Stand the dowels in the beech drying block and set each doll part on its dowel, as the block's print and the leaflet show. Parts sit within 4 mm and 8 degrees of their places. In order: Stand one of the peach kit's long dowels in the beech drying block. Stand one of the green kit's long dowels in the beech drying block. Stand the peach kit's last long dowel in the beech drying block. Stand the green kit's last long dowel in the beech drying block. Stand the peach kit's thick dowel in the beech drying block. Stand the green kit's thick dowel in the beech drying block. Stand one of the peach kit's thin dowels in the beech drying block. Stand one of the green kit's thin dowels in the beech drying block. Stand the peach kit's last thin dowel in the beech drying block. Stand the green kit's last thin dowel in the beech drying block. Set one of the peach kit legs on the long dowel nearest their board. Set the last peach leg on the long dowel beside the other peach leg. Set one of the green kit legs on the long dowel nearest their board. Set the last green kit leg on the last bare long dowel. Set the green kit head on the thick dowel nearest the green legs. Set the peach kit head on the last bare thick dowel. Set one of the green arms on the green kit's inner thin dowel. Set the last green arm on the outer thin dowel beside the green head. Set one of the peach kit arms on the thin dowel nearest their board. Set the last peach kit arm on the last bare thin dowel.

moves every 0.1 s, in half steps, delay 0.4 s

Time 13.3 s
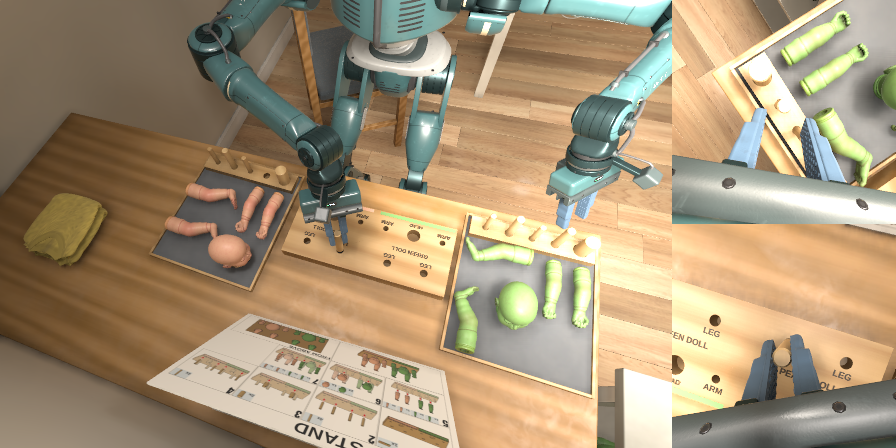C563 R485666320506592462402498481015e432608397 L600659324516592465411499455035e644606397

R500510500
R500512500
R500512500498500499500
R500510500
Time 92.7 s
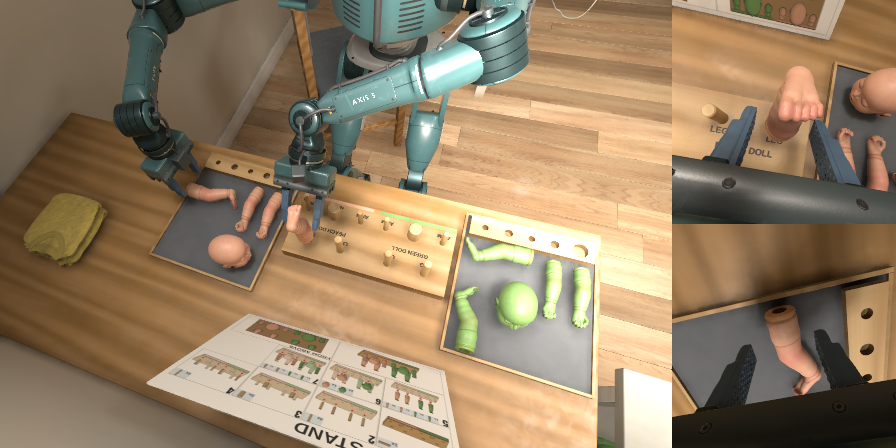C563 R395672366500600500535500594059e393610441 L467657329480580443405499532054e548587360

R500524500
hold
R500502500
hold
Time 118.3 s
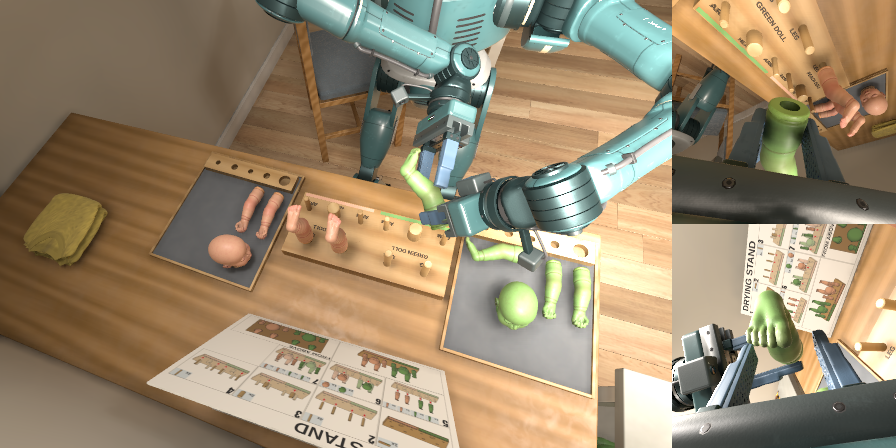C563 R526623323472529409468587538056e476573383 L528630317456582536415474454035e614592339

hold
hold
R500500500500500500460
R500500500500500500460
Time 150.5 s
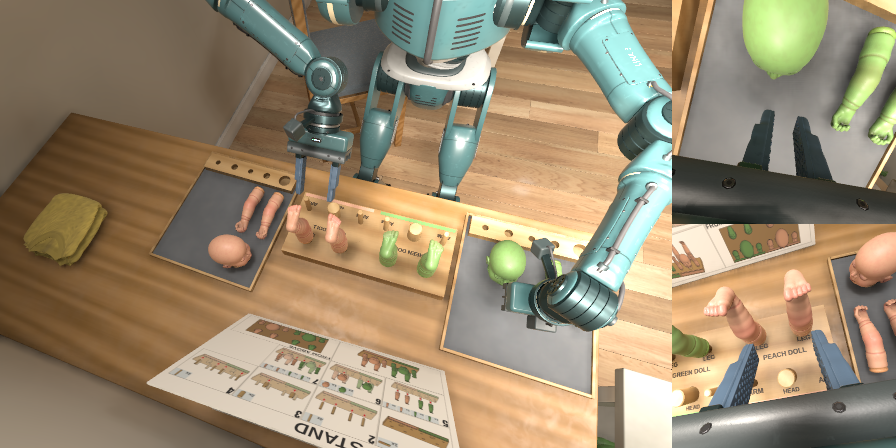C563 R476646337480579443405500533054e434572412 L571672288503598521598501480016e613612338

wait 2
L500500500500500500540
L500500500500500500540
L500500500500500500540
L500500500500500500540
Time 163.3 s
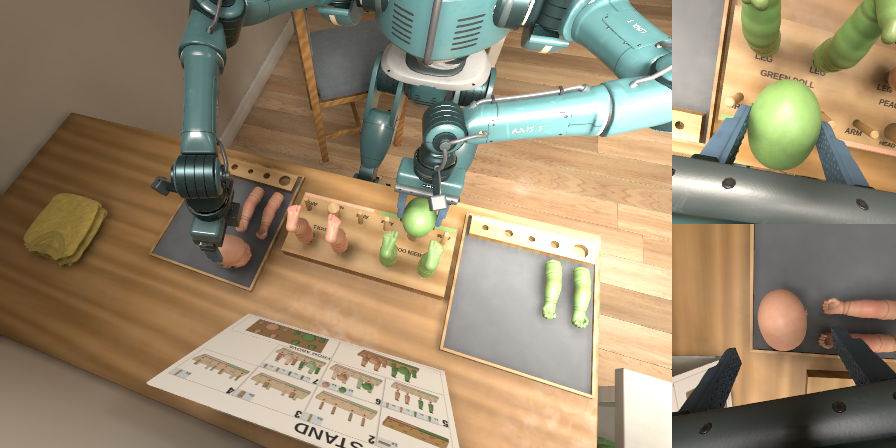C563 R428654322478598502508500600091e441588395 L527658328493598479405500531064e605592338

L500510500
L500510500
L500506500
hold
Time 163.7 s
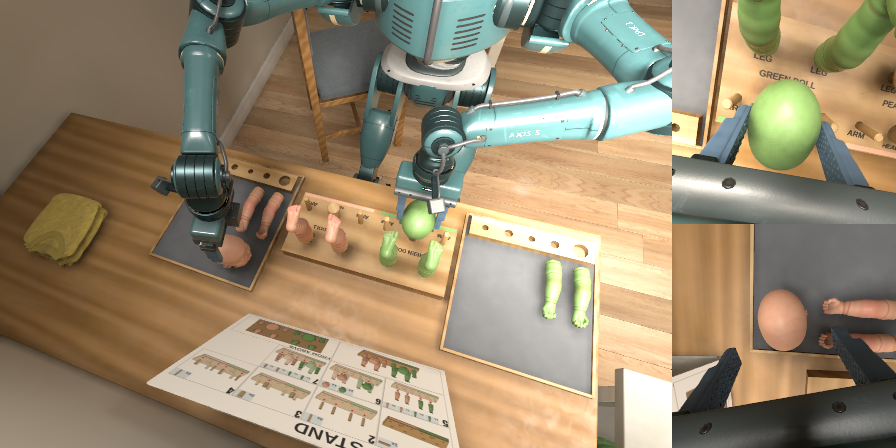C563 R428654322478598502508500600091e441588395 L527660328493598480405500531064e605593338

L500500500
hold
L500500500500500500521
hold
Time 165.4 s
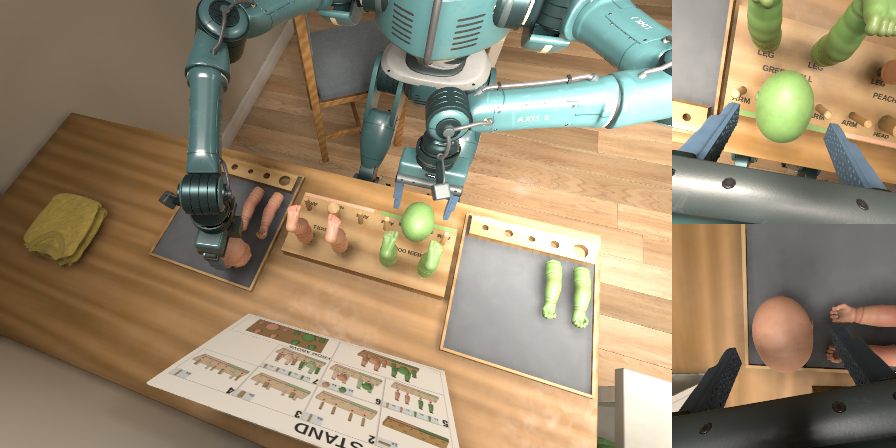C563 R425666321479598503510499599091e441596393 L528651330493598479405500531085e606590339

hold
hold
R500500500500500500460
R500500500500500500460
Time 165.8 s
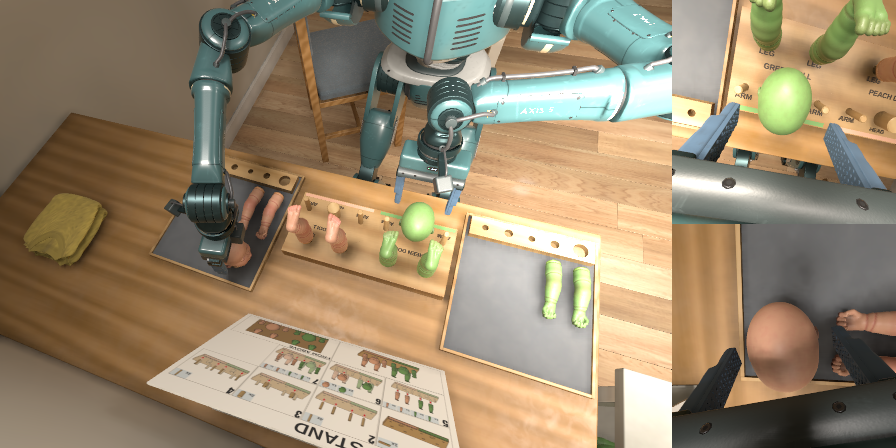C563 R424672322479598503510499599091e440600392 L528649331493598480405500531085e607588339

R500500500500500500460
R500500500500500500460
R500500500500500500460
R500500500500500500490
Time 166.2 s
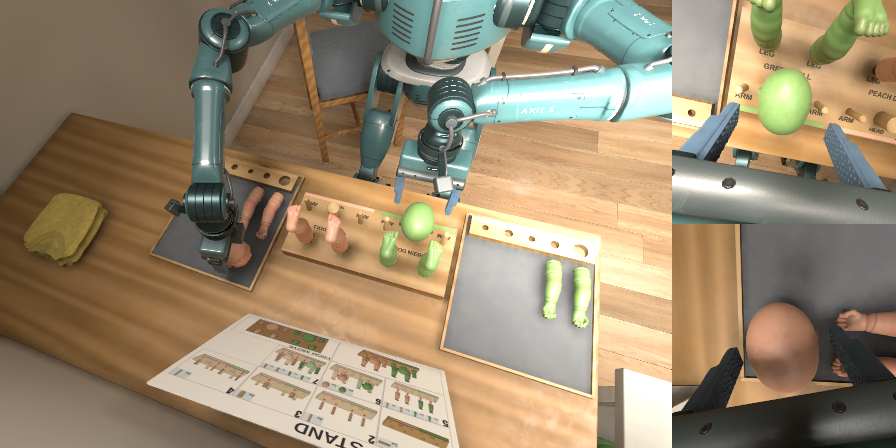C563 R424672322479598503510499599083e440600392 L528649331493598480405500531085e607588339

R500500500500500500490
R500500500500500500490
hold
hold
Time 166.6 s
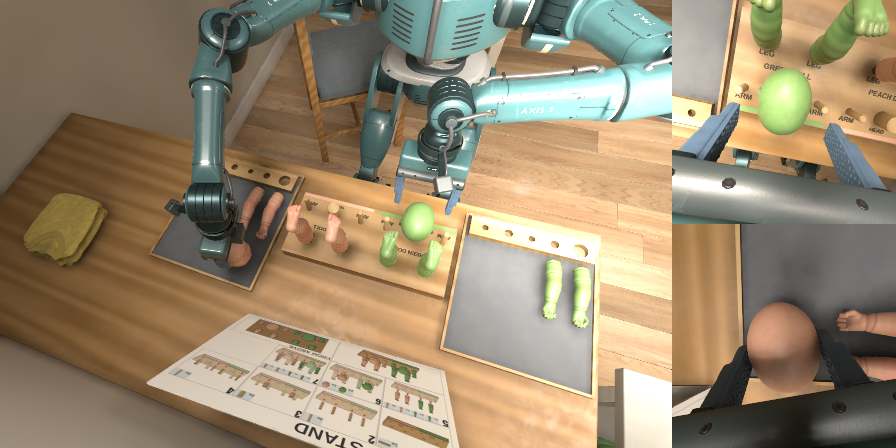C563 R424672322479598503510499599064e440600392 L528649331493598480405500531085e607588339

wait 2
R500482500 L519498493500500500460
R501464503 L542496484501500498500e539494507
R511452518500496500500 L564494476503500497500
R521448536500490500500 L574494472503500497500
R535442553500482500500 L584496470504500495500
R550438564500476500500 L592496467506500496500
R561440569501470498500 L595498464506500496500e575508527
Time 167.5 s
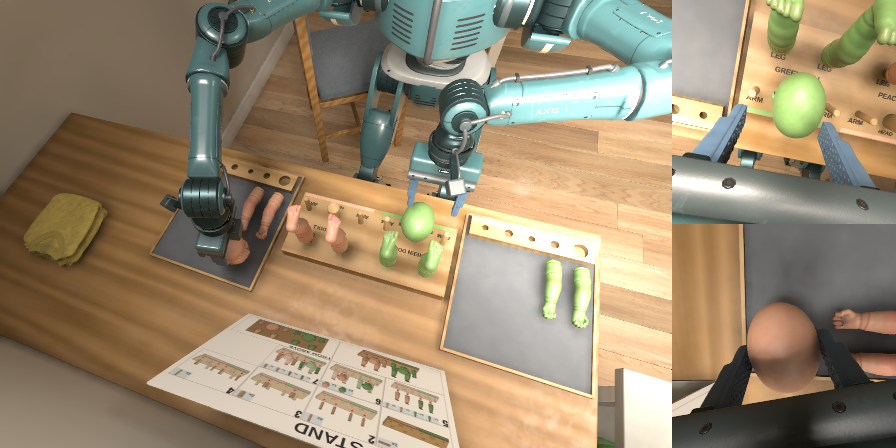C563 R425667322479598502510500600064e440598393 L534648329494598480405500531067e611588340

R565444565503464499500 L594500466506500496500
R568452559503462499500 L594504466509500495500
R567460550501462498500e490472537 L594510466509500495500
R566466543500462500500e496474529 L593516465508500497500
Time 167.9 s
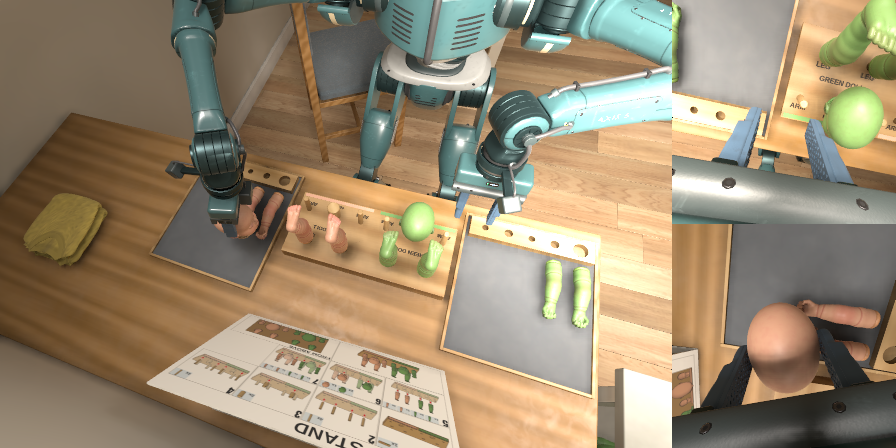C563 R433655334478598498495501600064e432587405 L553647321496599484405501531045e627590343

R564472538502462501500 L589524468510500498500
R563478531503460499500 L586534469510502498500
R563482526501460498500 L581544471509502500500
R561486521500462500500 L565552477507500499500
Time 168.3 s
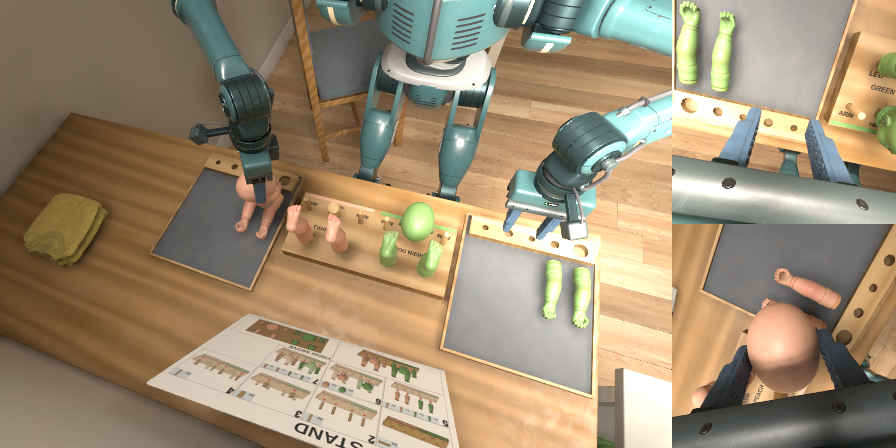C563 R448645346480598492467500594064e428580416 L573649314499599490405502531045e641593350

R559492516500462500500 L546556481504500500500e510516507
R556498508501462498500 L525550489503500499500e502506501
R554502502501462498500 L513540495e502506501
R552510497500462500500 L503522497e502506501
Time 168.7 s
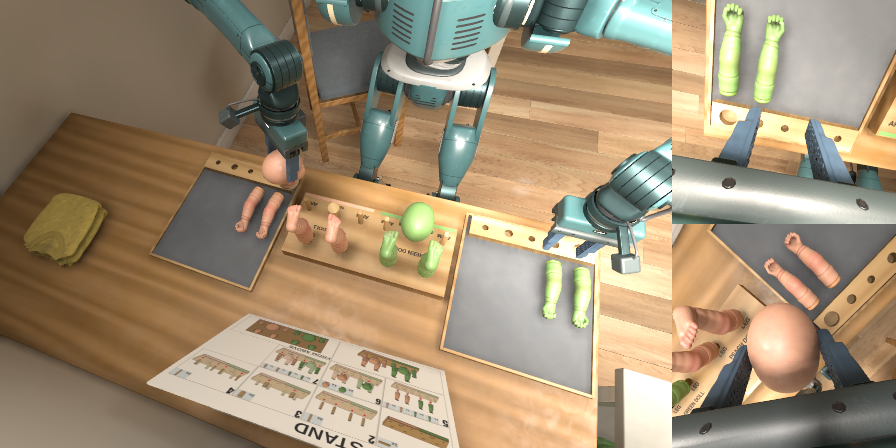C563 R460641352482598488443500583064e427577419 L590655308499600496405500532045e650599356

R549518489500462500500
R542528475500464500500
R532538464500466500500 L499500502
R519542458500472500500e516518464
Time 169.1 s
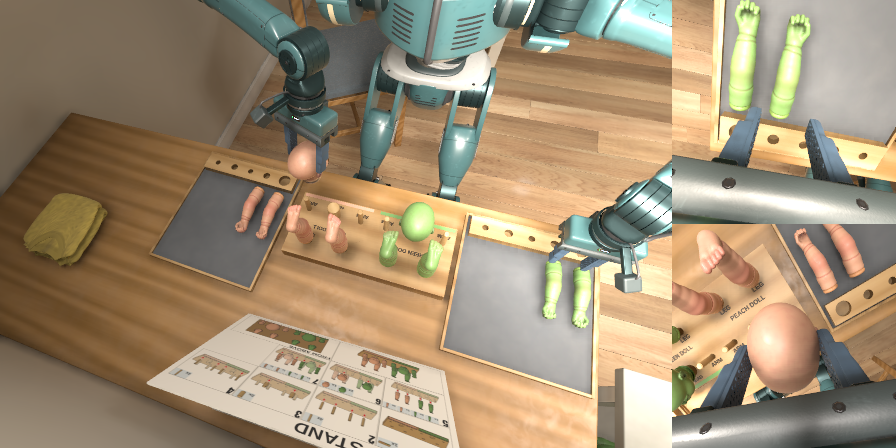C563 R473640354487598483420500560064e429575417 L597667305500600499405500532045e652601356

R509542460500482500500e513518471
R503536475498490499500e506516481
R499526493
R500512500
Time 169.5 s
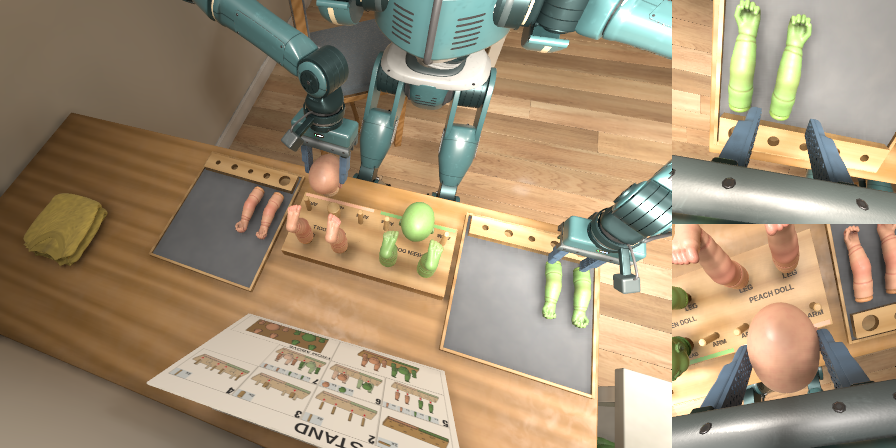C563 R481646349491598481408499539064e432578410 L596667305500600499405500532045e652602356

hold
hold
hold
R500500500
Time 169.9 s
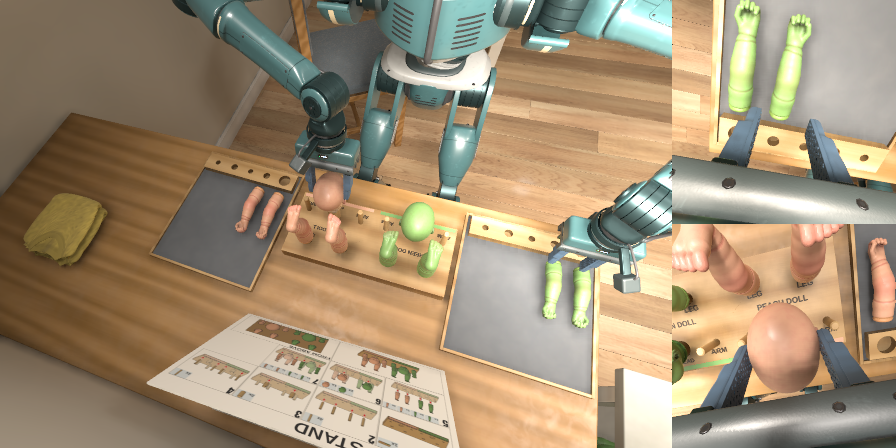C563 R482654344493598480405500531064e434581405 L596667305500600499405500532045e652602356

R500504500
R500510500
R500512500
R500512500
R500510500
R500510500
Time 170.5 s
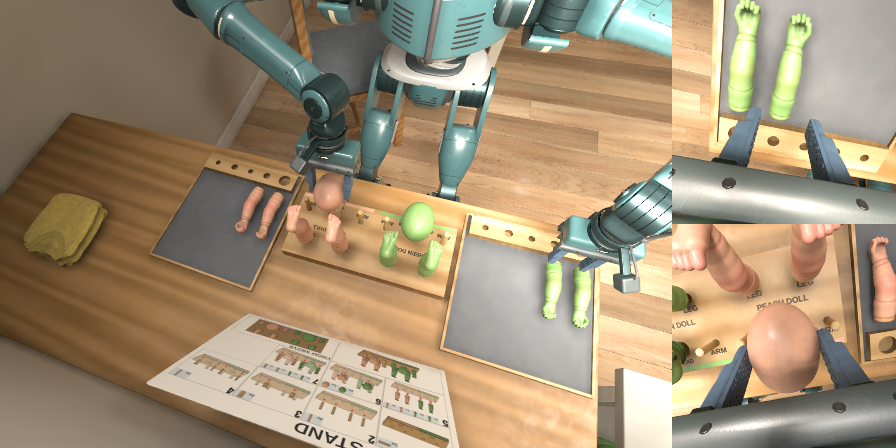C563 R482654343493598480405500531064e434582405 L597667305500600499405500532045e652602356

R500512500
R499512502
R500510500
R500510500
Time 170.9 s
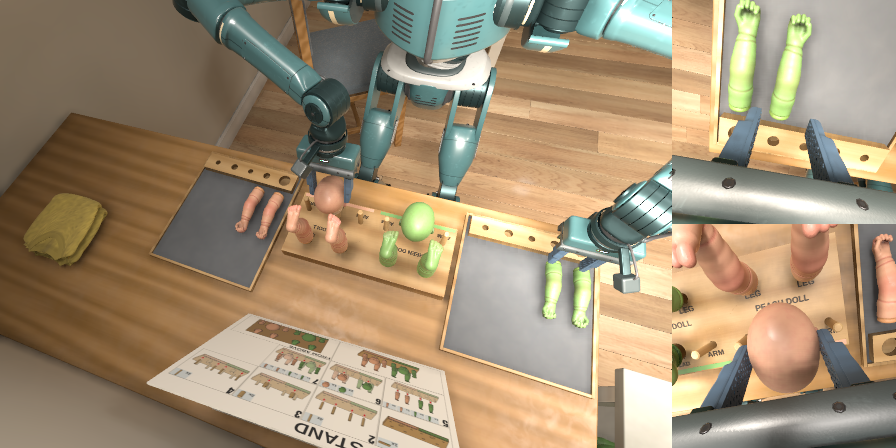C563 R482657343493598480405500531064e434583404 L596667305500600499405500532045e652602356

R500512500
R500512500
R500510500
R500506500
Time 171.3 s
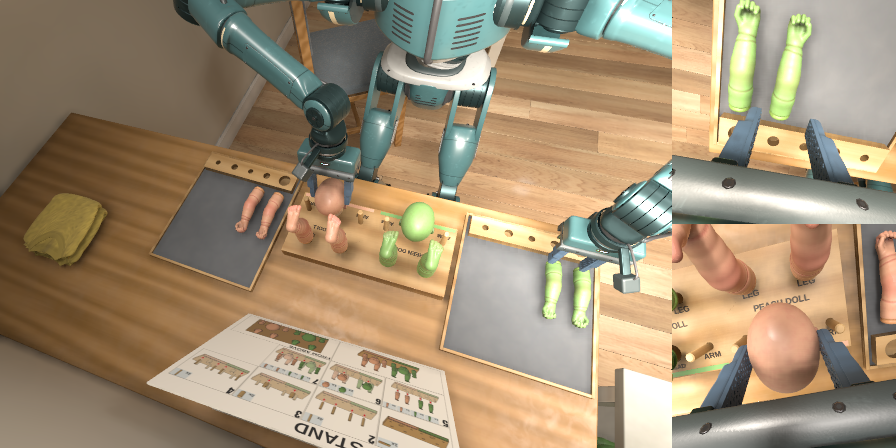C563 R482659343493598480405500531064e434584404 L596667305500600499405500532045e652602357

hold
hold
R500500500500500500521
hold
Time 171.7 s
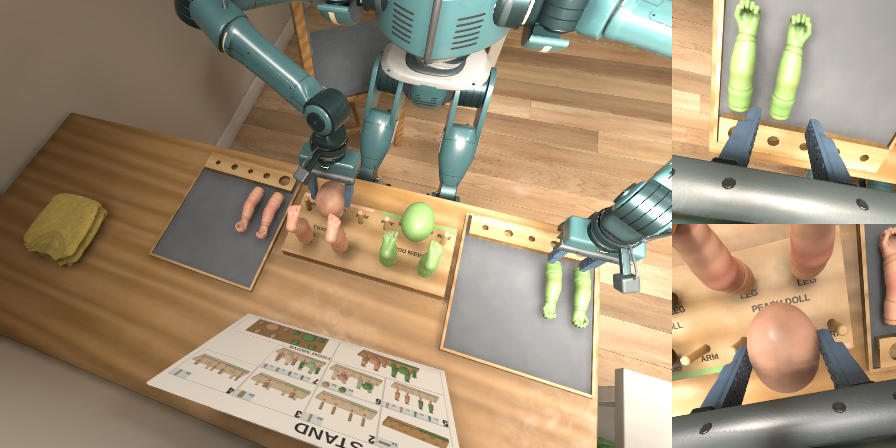C563 R482662343493598480405500531064e434585403 L596667305500600499405500532045e652602357

hold
hold
hold
R501488503 L500512500
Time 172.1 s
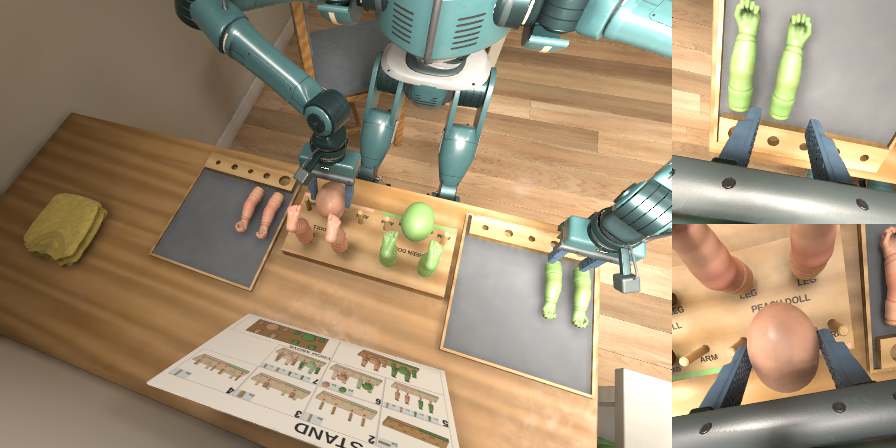C563 R482662343493598480405500531070e434585403 L596667305500600499405500532045e652602356

R502474505 L503528499
R503458508 L503544499
R503450512 L503554499
R504452511 L502554501
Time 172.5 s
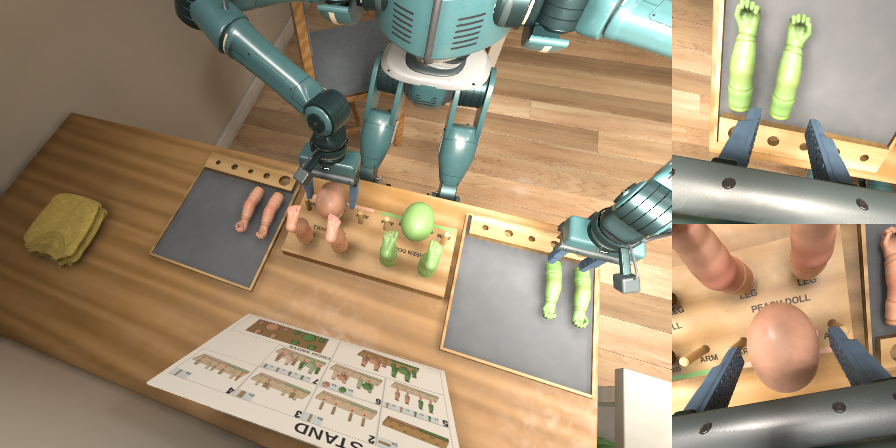C563 R482662343493598480405500531085e434585403 L597667305500600499405500532045e652602356

R503462508 L500546500
R500478504 L498534499
L500524500
L500514500
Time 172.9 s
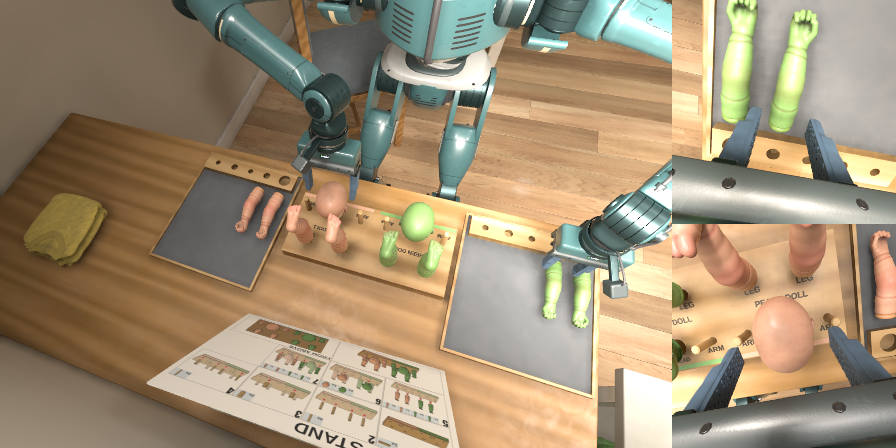C563 R483654345493598479405500531085e433582406 L597676305500600499405500532045e651604356

hold
hold
L500500500499500502460
L502500501499500502460
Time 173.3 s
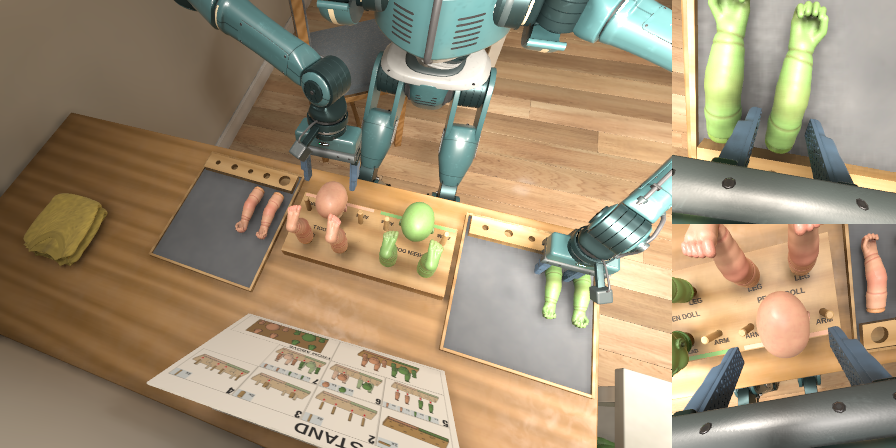C563 R483649346493598480405500531085e433580407 L597684305500600499405500532045e650607355

L502500501500500500460
L500500500500500500467
hold
hold
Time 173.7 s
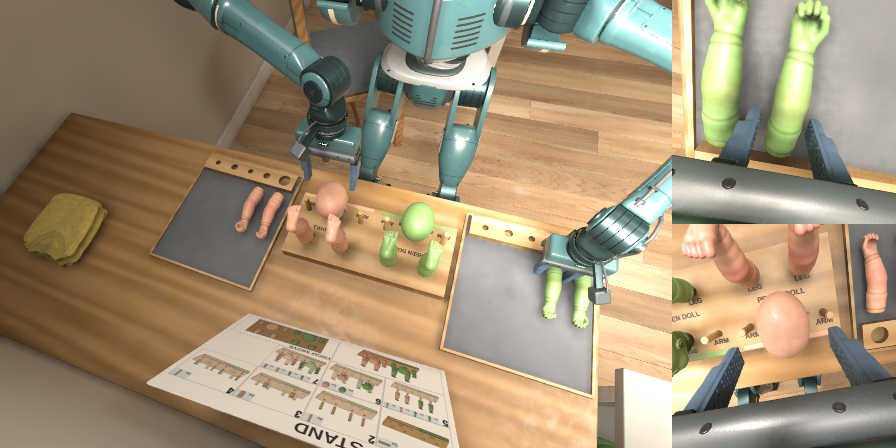C563 R483649346493598480405500531085e433580407 L597684305499600499405500532042e650607355

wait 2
R510484498496494500465e505486504 L500482500
R519468497490488498500 L498462499
R526458496484482497500 L492448503500508504500
R527456494480478495500 L482446505500516509500e507482508
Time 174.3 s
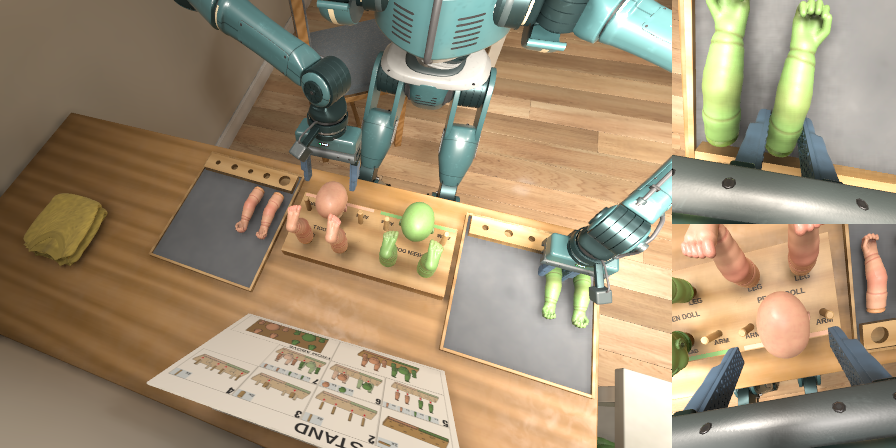C563 R483649346493598480405500531085e433580407 L597684305499600499405499532028e650607355

R529454493478472495500 L475448506499524513500e507482508
R529454493477470496500 L467454509497530516500
R529456493477472496500 L463460510498534519500
R529458493476472496500 L461462509498534519500
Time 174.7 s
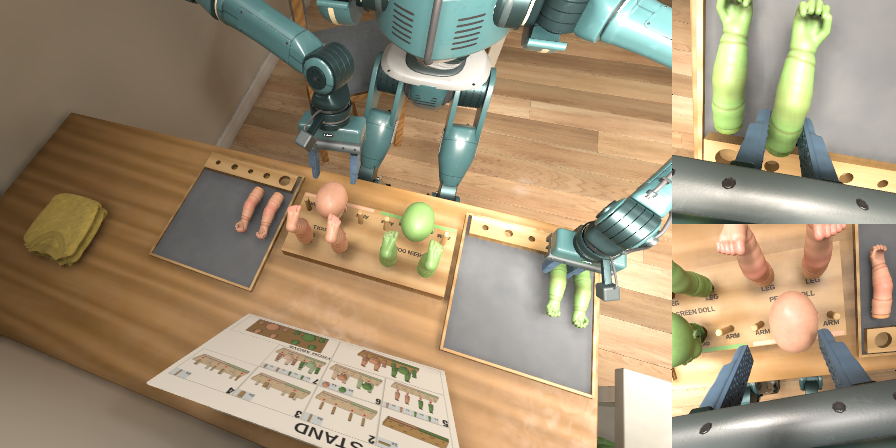C563 R486643346496596472403503523061e433577409 L596678305498600499406498534028e651606356

R528458495476470496500 L460466511498534519500
R528458495476470494500 L459468512498534519500
R528458495476470494500 L461470513498532519500
R528458495476472496500 L462470511498532519500
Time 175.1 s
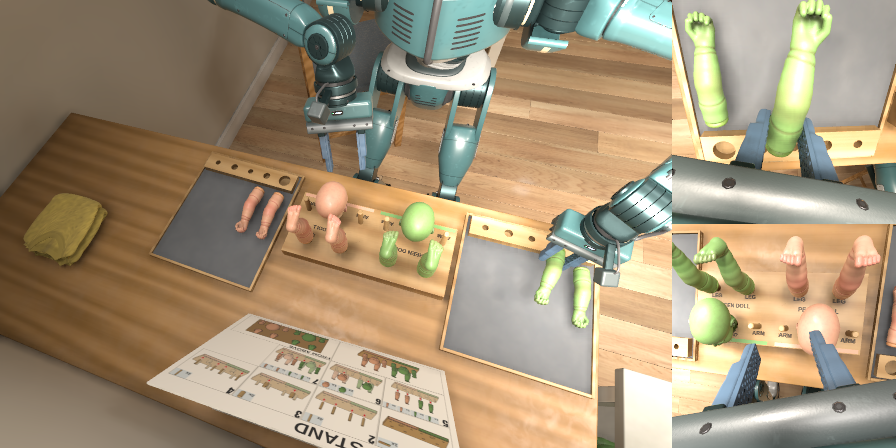C563 R493633344506590457400508501050e431576414 L590667307486599499416489553028e653603358

R529456498476472496500e489502519 L459470512498534519500
R528456497476472494500 L459472512498534519500
R530454496476470494500 L459472512498534519500
R532454497477470496500 L459474512498532519500
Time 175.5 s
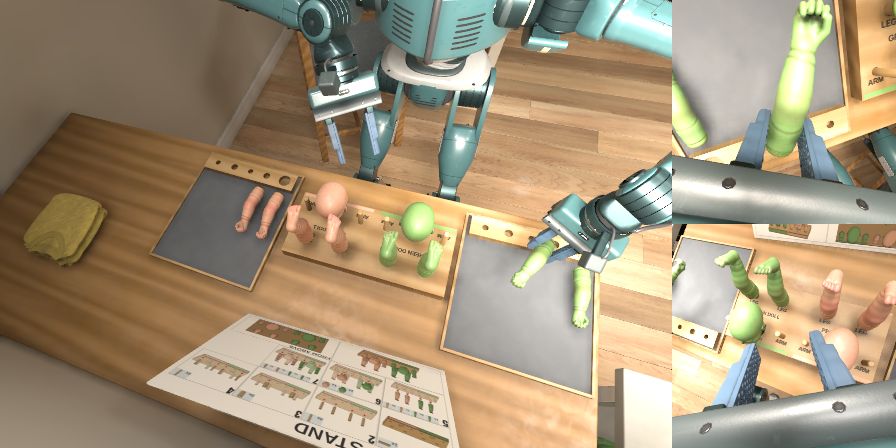C563 R499624343521581444403509478050e427578418 L581660310473596502434480573028e653603358

R531454499479474497500 L458474514498532519500
R527456499482478496500 L458472514498532519500e481492485
R524460500485482495500 L458472516498534519500e481494485
R521468498488486497500 L458472514498534519500
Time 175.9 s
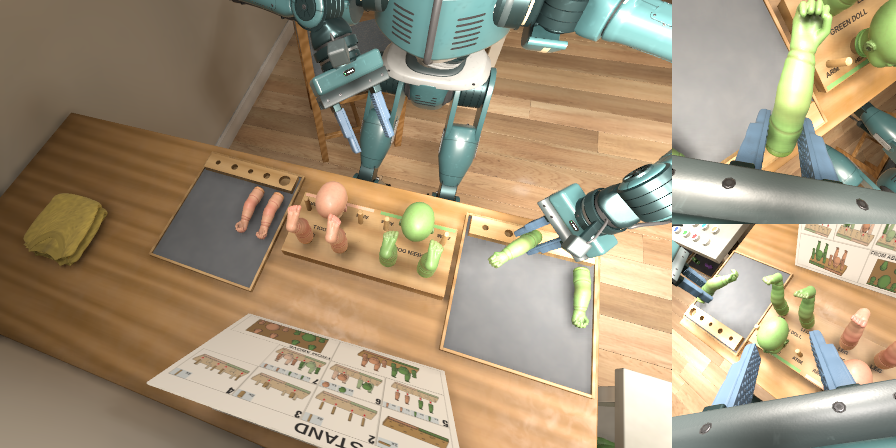C563 R505614343536569437411507456050e425579421 L572654313461592509459473587028e651603356

R512482499 L460474515499534517500
R504494500 L458474514498532519500
L458474516498532519500
L458472516498534519500
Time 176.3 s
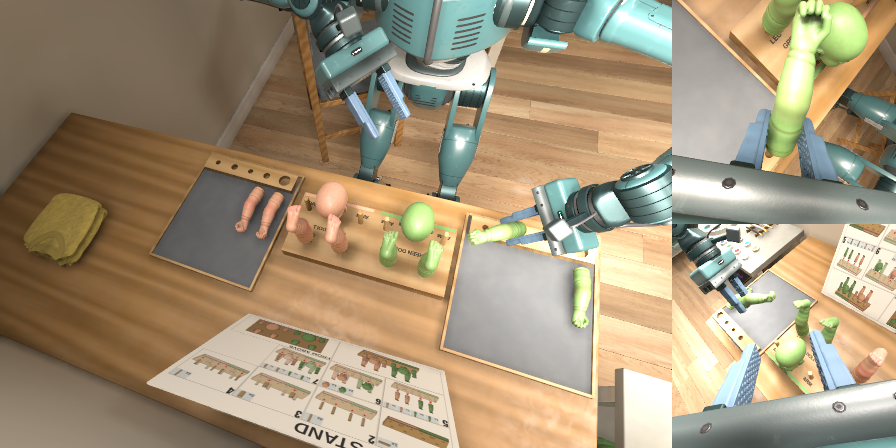C563 R512605342549559436420501440050e425580422 L563648316452586519486471595028e648603353

L458472516498534519500
L457474518498532519500
L457472518499532517500e463498481
L455470517498532519500e455498478
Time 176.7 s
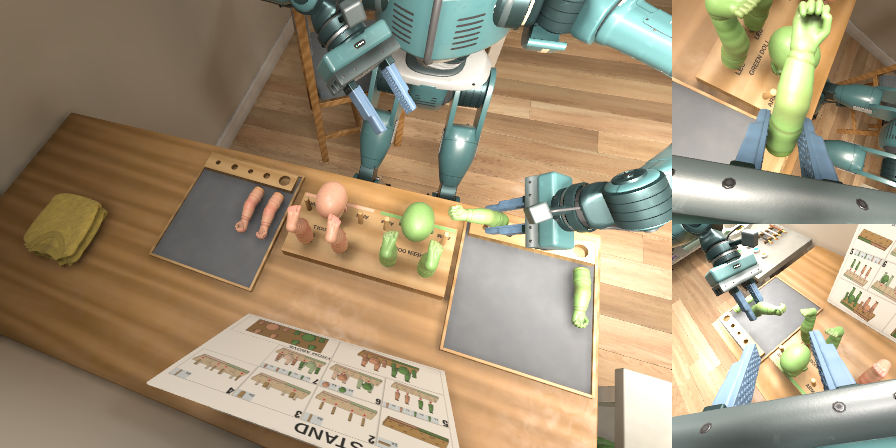C563 R513602342551557436422500438050e425580421 L554642319447579531514472595028e642604349

L455470517498534519500e451498478
L454470519498534519500
L450466519498532519500
L450466519499532517500
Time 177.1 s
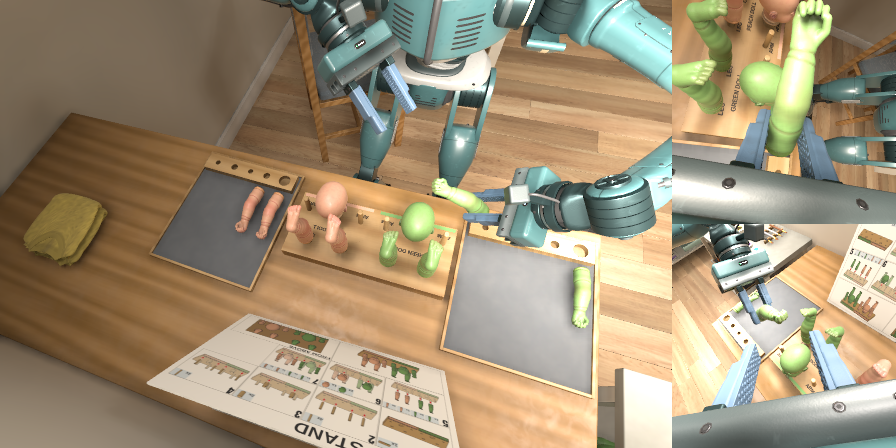C563 R513602342551557436422500438050e425580421 L545636323446572543541477589028e634605344

L452466518499530517500
L455468517498524514500
L463472514500520511500
L471476511499514508500
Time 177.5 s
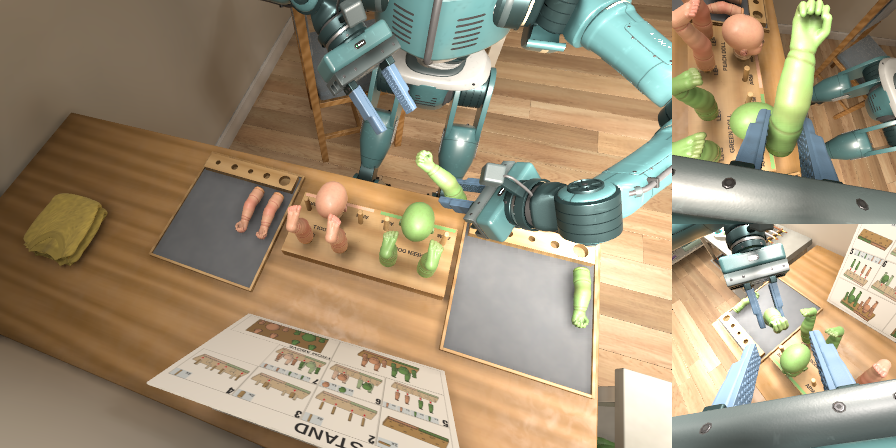C563 R513602342551557436422500438050e425580421 L536630326449567554562485577028e623605340

L482486505500508504500
hold
hold
hold
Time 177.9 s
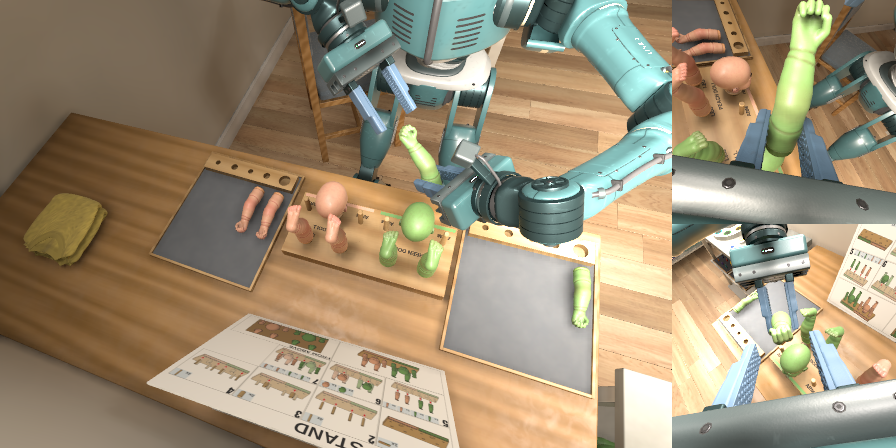C563 R513602342551557436422500438050e425580421 L525622331455561565579494561028e611604337

R506506492
R512514483499500497500
R519522478
R520524474498502499500e514496473
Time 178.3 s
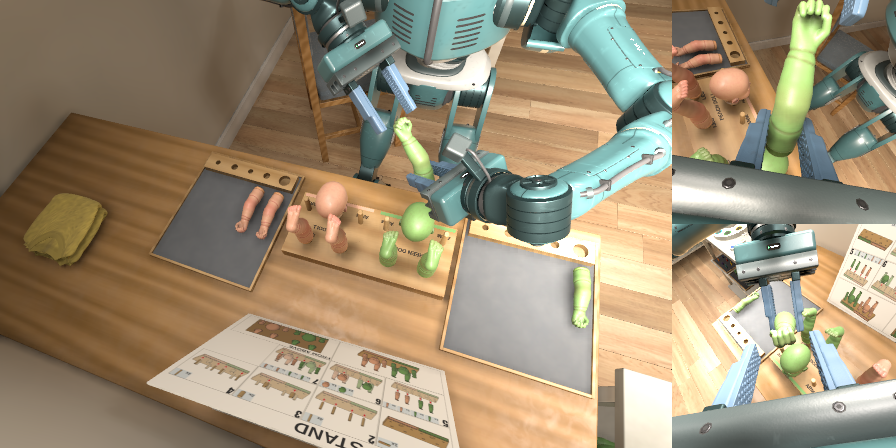C563 R513602342551557436422500438050e425580421 L523621331456560566581496558028e608604337

R520522474e517494472
R517518477e515498476
R512514483
R509510489 L500500500
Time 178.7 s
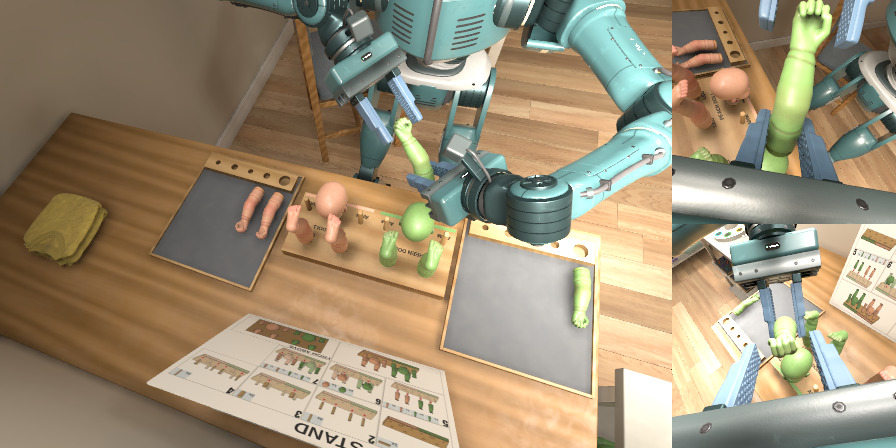C563 R516606339552556435422501438050e426580418 L523621331456561566581496558028e608604337

R505506494
hold
hold
hold
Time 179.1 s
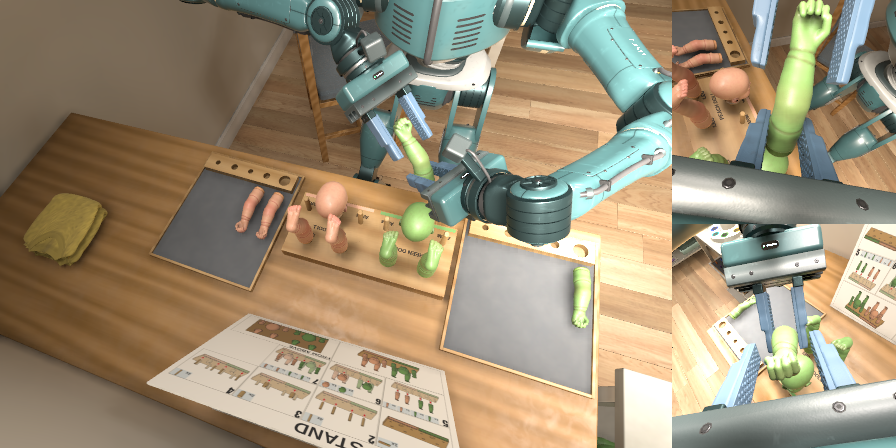C563 R519609334551556435421500439050e430580413 L523621331456561566581496558028e608604337

R500498500500500500460
R500498500500500500460
R500500500500500500460
R500500500500500500464
hold
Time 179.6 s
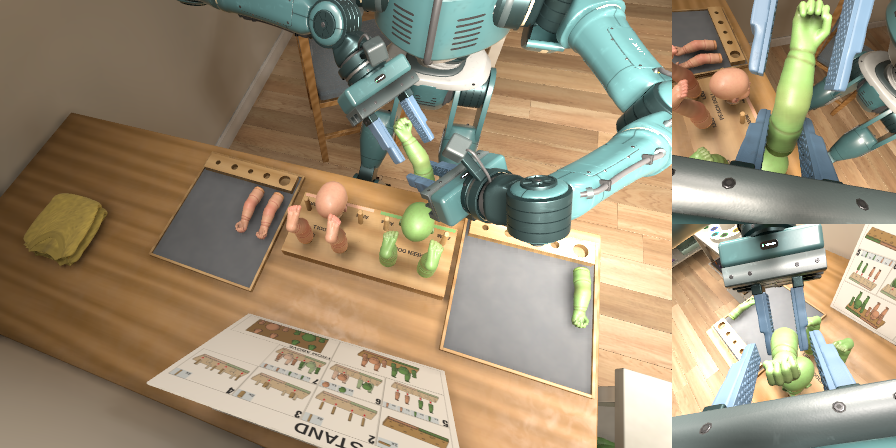C563 R520610334551556435421500439050e430580412 L523621331456561566581496558028e608604337

hold
hold
hold
L500500500500500500518
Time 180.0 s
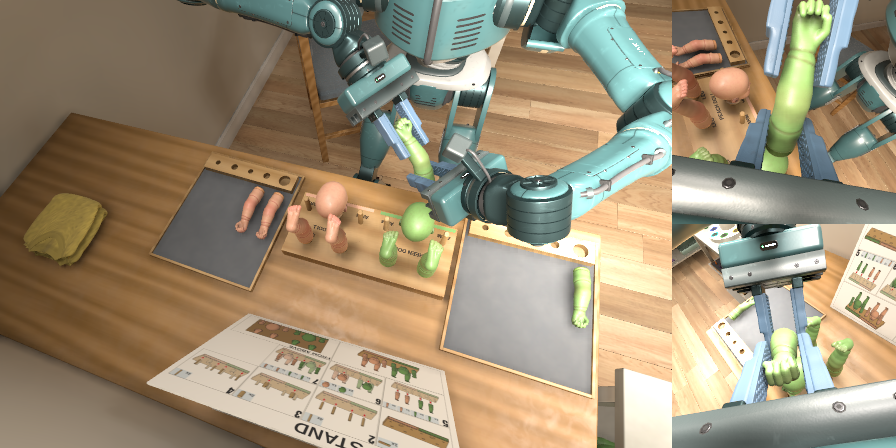C563 R520610333551556435421500439029e430580412 L523621331456561566581496558028e608604337

Le502492501
hold
hold
hold
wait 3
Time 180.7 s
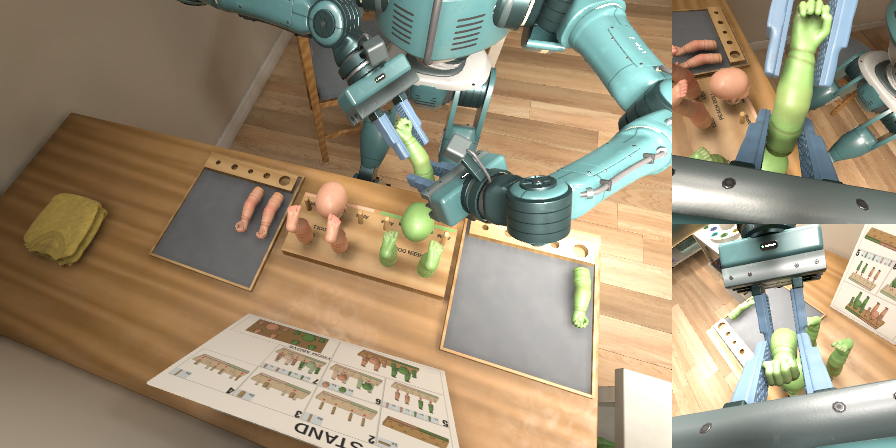C563 R520610333551556435421500439028e430580412 L523621331456560566581496558028e608603337

L506492492
L514480478
R500504500502502501500 L525468463500498500500
R498512499504506500500 L535460452501496498500
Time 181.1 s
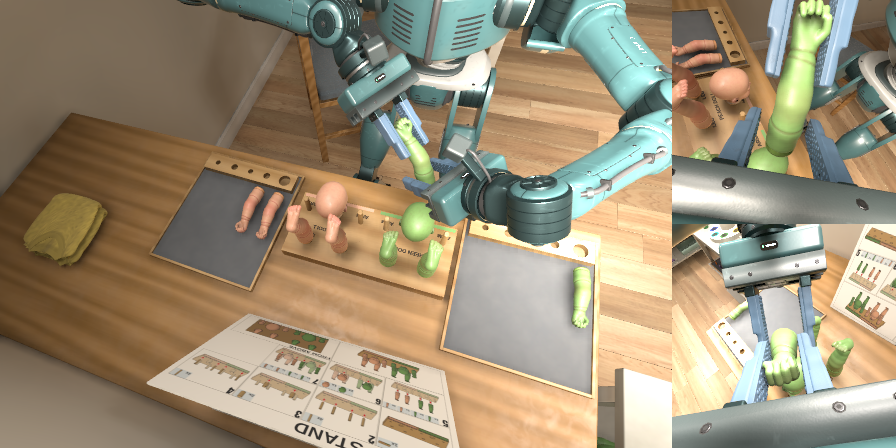C563 R520610333551556435421500439028e430580412 L523621331456561566581496558046e608603337

R494520499506512501500 L542466451501488494500
R492526499508518501500 L543486462501478487500
R494528499510524502500 L547504473501470483500e550488507
R492532499514528504500 L547512478502468481500e558488513
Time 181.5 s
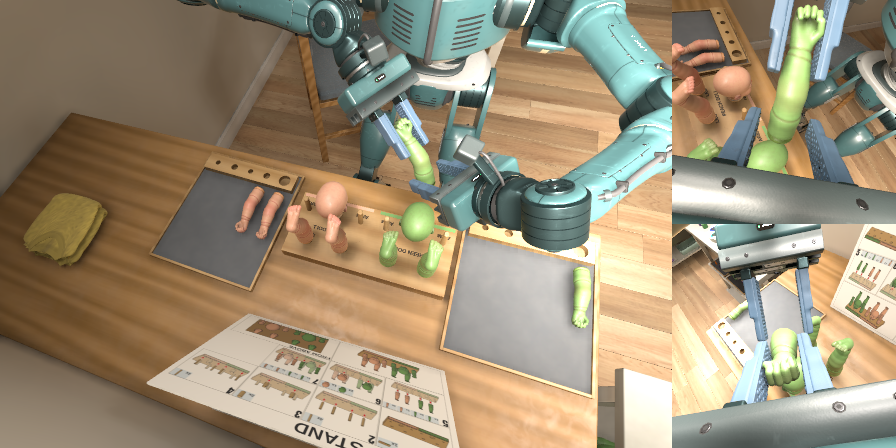C563 R520610333550556435421500439028e430580411 L526617327456561566581496559046e607601337

R491534500515530505500 L547516479502468481500
R491532500516530503500 L544518480501468483500
R491530500516530503500 L545520483501468483500
R491528500516530503500 L547520484502468481500
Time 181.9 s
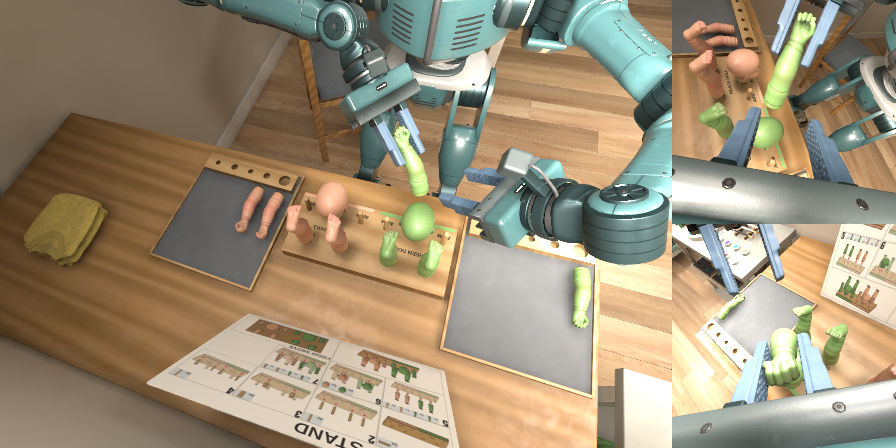C563 R518615333542561432414503450028e432579410 L536613318451564560571489570046e613598338

R490528502516532503500 L546522486502468481500
R490530502515532505500 L546524486502468481500
R492530503514530504500e532484477 L548524486502468481500
R492530503514530502500 L547524488501468483500
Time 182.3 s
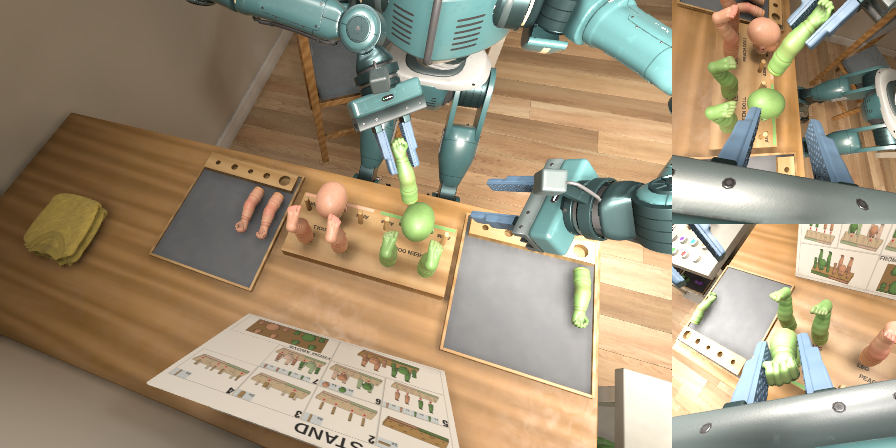C563 R517622333525569432404506471028e437576405 L546617314447570548549480585046e625597341

R492532503516530503500 L546526490501468483500
R492536503516530503500 L547528488502466481500
R492538503516530503500 L545528487502468481500e530492520
R492540503514528504500 L546526490502468481500
